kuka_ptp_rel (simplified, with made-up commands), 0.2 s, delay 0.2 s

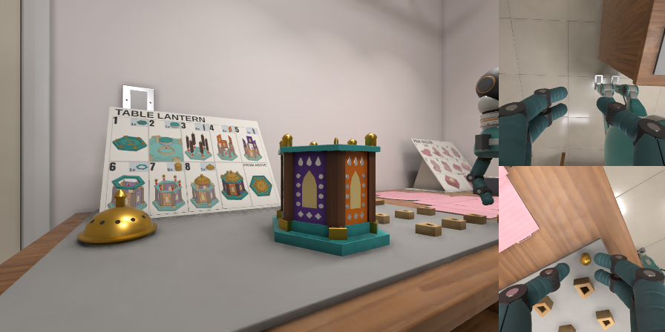R joints 105 114 -95 70 -69 84 2, 372 -686 55, 0 1 -100, -91 42 0, 30, tips 0 -24 145, 12 23 146, -12 23 147. L joints 155 106 -92 122 -54 110 -37, 327 324 235, 0 0 -100, 0 -100 0, 35, tips 0 27 145, 12 -25 146, -12 -25 146. Torso joints 403. Base. Head -25 0. Camera 180 -37 124, 91 -42 0, -42 -91 0

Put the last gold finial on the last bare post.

R: PTP_REL {A1 -0.85, A2 -0.21, A3 -0.71, A4 0.24, A5 0.62, A6 -1.50, A7 -0.13}
R: GRIP(4.6)
R: SET_thumb({thumb_x 0.0, thumb_y 16.6, thumb_z -5.9})
R: SET_index({index_x 0.0, index_y -12.2, index_z -3.9})
R: SET_middle({middle_x 0.0, middle_y -12.4, middle_z -4.9})
L: GRIP(35.7)
